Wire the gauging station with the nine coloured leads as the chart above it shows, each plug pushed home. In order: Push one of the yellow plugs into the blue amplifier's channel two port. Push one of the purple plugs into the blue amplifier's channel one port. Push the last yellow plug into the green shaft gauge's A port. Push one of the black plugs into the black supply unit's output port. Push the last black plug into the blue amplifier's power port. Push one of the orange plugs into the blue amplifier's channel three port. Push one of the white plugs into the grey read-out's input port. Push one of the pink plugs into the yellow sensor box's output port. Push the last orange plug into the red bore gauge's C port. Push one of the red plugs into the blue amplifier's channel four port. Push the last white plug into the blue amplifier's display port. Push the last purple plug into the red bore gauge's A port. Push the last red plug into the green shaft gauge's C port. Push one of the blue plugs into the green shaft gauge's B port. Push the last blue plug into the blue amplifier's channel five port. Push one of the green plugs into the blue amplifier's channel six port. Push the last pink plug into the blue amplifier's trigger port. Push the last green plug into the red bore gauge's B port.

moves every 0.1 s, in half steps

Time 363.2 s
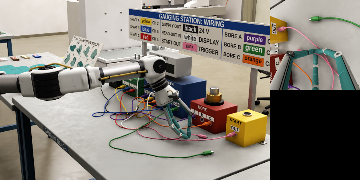C517 R543645581547588494412547510000t500497700i503503701m496504700e427584550

R473516491
R482508496
hold
hold
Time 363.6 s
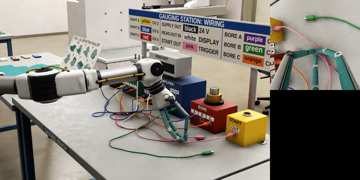C517 R541647580547588494412547510000t500497700i503503701m496504700e425585546

hold
hold
Rt500517492i480487489m519487490
Rt500500496i496496495m504496495
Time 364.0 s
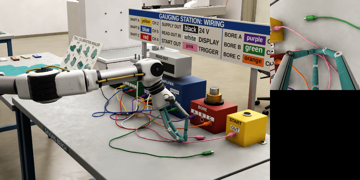C517 R541647580547588494412547510000t500496700i503503701m496504700e425585546

R497494501t500482499i514507499m486506499
Rt500477500i521511499m480510500
Rt500479501i521513501m481511501
Rt500491500i515509500m491505500
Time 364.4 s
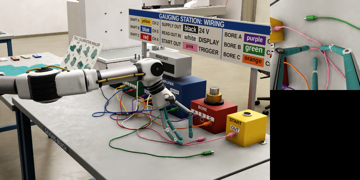C517 R541647580546588494412547510042t500472699i523513699m476514699e425585546

Rt500498500i507505500m498501500
hold
Ri502502501
Ri501502501
R496494501i500502501
R496492501500502500500
R496484501i499501501
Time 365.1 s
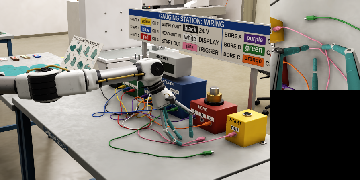C517 R541647580547588494412547510045t500472699i526515699m476514699e425585546

R496476501
R499468504501496498500i498498500
R504460508499490496500
R515462513500484494500
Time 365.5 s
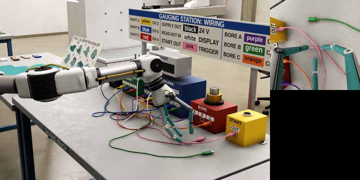C517 R541644580547588495412547510045t500472699i525515700m476514699e425584546

R526468523499476491500
R535480533499472489500
R541490537500468487500
R536494531500470487500
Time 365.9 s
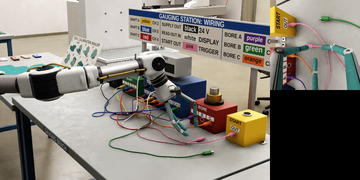C517 R547639585552586502414552497044t500472699i525515700m476514699e426584549

R528496524502474488500
R516496516501480490500
R508496509
hold
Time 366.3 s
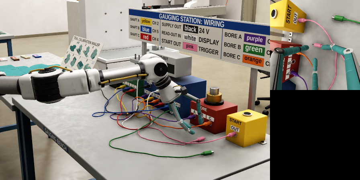C517 R551639588555583509418556487044t500472699i525515700m476514699e427586549

hold
hold
hold
R503508497500486500500t500502500i497498499m502499500
R509518491500470500500t500505500i495497499m504498500
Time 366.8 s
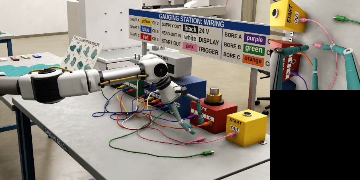C517 R551639588556582510419557486044t500472699i525514700m476514699e427586549

R516530484500458500500i495497500
R519534481500454500500t500505500i496498500m504498500
R518540483501454498500t500505500i496498500m504498500
R515542486501458498500i496497500m504498500
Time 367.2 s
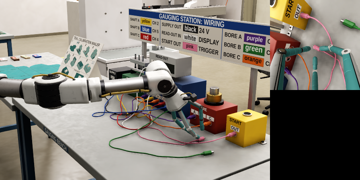C517 R555645587551583523424556466030t500479699i518511699m481511699e429592552

R510538489501470498500t500504500i496498500m504498500
R504526495499482497500t500504500i496498500m503498500
R498514499t500504500i496498500m503498500
R496512501t500504500i497499501m503499501
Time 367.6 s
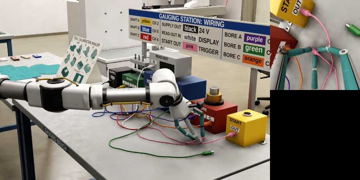C517 R556649585548582530430557457018t500484699i513506699m485506699e431596556

Rt500499500i497500501m504500501
Ri501503501m504501501
Rt500502499i499502500m502502500
Rt500508498i492498498m508499498
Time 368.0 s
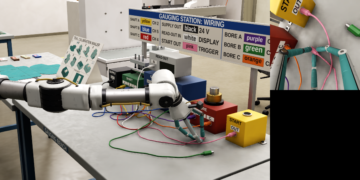C517 R556650585549582530431557456015t500483699i512504698m488503699e431596556

R497498501t500511497i488496496m511497496
R497488503t500508498i491498498m508499498
R497470503499500502500
R495454503t500507498i491497497m509497497
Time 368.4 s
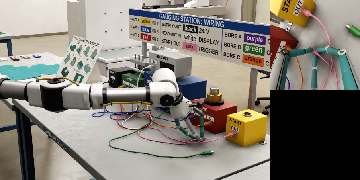C517 R557648586548582530430557456011t500489698i511504699m488504699e431596556

R495444503t500506498i489495496m511496496
R494444500t500506498i487495495m513495495
R493460502t500507498i486494495m514494495
R493476502t500507498i485493494m515494494
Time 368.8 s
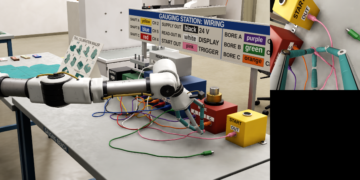C517 R557640585548582530430557456008t500492697i511504699m489504699e432592558

Rt500508497i483492493m517493493
hold
hold
R485482514501500498500t500506498i482492493m517493493
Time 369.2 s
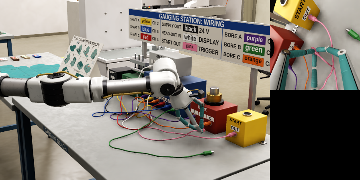C517 R556640586548582530430557456007t500493696i511504699m489504699e432591558

R474468527501500496500
R456450549504500493500m518493493e471484448
R441442565505500491500i482493493
R425442585507500492500
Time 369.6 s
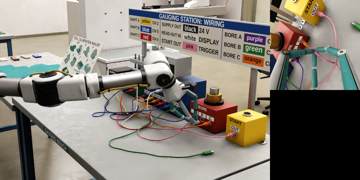C517 R550633593551580532432560457007t500493696i510504699m489504699e428589550

R417450599507500492500
R411460609507500492500
R411468616505500491500
R412476618505500491500
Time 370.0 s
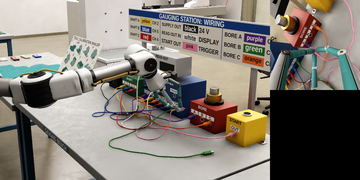C517 R537626610555576534435565460007t500493696i510504699m489504699e422587541

R417484622507500492500
R424492627507500492500e503492505
R432498629507498492500e513490519
R448502624507498492500e518490527
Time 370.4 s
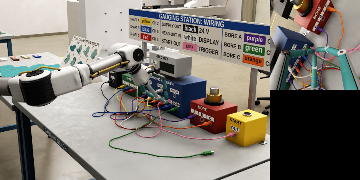C517 R526625630559572536439569462007t500493696i510504699m489504699e421585540

R465504611506498494500
R491504583506500494500
R510502558504500495500
R516500533i481494493m518494493
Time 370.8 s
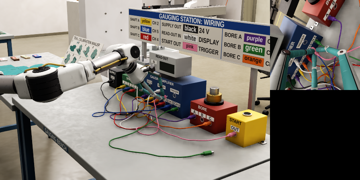C517 R525626644562569538441572464007t500493696i510504699m489504699e424584546

R515498518
R508496509501500498500
Rt500505499
Rm519494493
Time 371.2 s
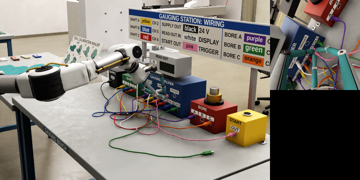C517 R526626645562568538442573464007t500493697i510504699m489504699e426584548

hold
hold
hold
R501498503i480494492
R506496506497500501500
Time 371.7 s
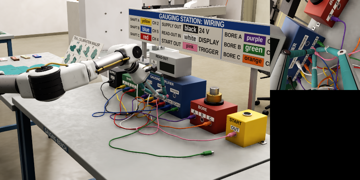C517 R527626646562568538442573464007t500493697i510504699m489504699e426584548

R511496510
R513496511497500503500
R520502517
R524504523
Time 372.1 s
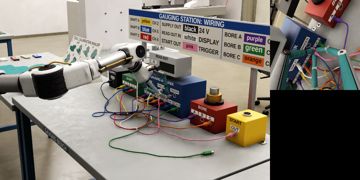C517 R530626647561570538441572463007t500493697i510504699m489504699e428583551

R522506522i480495492
R513502517
R507498511501500498500
R504496508
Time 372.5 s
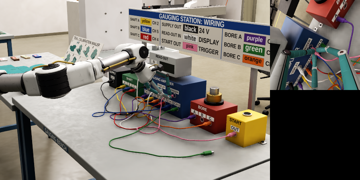C517 R532627650561570538441572463007t500494697i510505699m489505699e430584555

R506498508
R506498506i481494492
R504496506t500503499
hold
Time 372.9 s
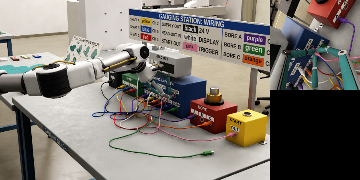C517 R533627650561570538441572463007t500495696i510506699m489506699e430584556

hold
Rt500502500
hold
Rm519493493
R501498504t500504498i477491490m523491490
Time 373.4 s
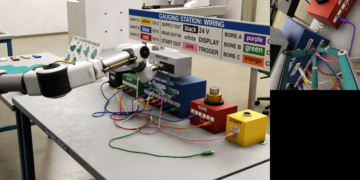C517 R533627650561570538441572463007t500495697i510506699m489506699e430584556

R503498505i476490490m524491490
R504498508
R506496508t500504499i477491490m522491490
R506496508
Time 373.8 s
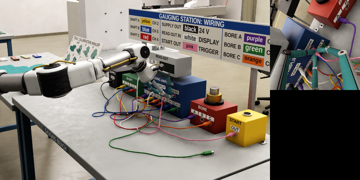C517 R534627651561570538441572463006t500495696i510506699m489506699e430584557

R506496508t500503500
R506498508m523491491
hold
hold
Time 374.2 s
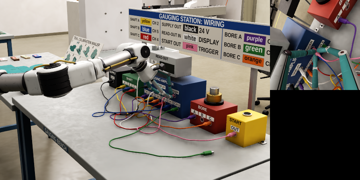C517 R534627651561570537441572463007t500496696i510507699m489507699e431584557

hold
R503500505t500501500i488495496m512495496
R501502504501498498500t500499500i500499500m500499500
R497506501503498497500i501500500m499500500
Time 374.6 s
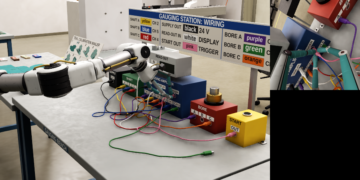C517 R534627651561570538441572463008t500497696i511508699m488508699e431584557

R492508499504496495500t500497500i501500500m499500500
R487508494i501501500m499501500
R487508494502496494500t500497501i501502500m498502500
R491506497501498496500t500497501i503503500m497502500
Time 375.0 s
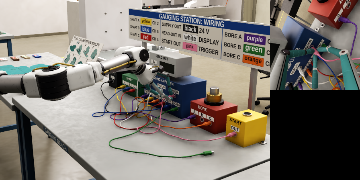C517 R533628651562567540444574463015t500491697i513508699m486509699e430585554

R492504497t500498500i502502500m498501500
Rt500499499i501501500
hold
Rm501500500
Rt500502499
R497498501t500493503i497497500m503497500
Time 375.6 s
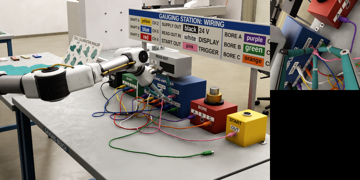C517 R533629650563567541444575463019t500488696i515510699m485509699e429586553

R499500502m503497500
R501500503i497497500m503497500
Ri496498500m504498500
Ri496498500m504498500
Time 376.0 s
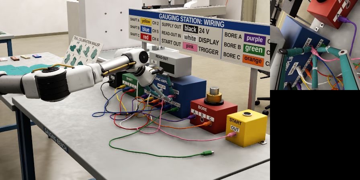C517 R533629650562567540444574463018t500481699i512507699m488507699e429586554

Ri496498500m500501500
Rt500508498i491495496m509495496
Rt500516495i482489491m519489491
R499494502i482489491m520488491
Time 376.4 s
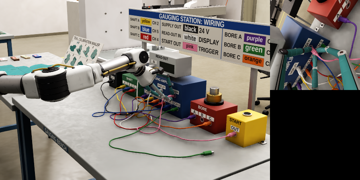C517 R533629650563567541444575463013t500483699i509505699m490506699e429586554

R499492502t500514495m518489492
R499490502
hold
hold
